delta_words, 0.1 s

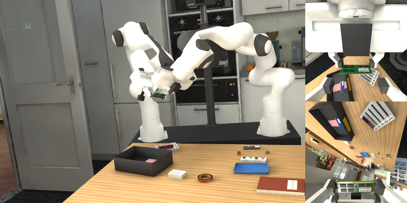R -15 324 1689, 28 66 -70, 73 33 60, 69. L 21 295 1661, -63 67 39, 73 33 60, 80. Camera 1440, -2 20 98, 99 10 0

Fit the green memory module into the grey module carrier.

R left 1 up 1 close 13 L left 1 down 1 away 1
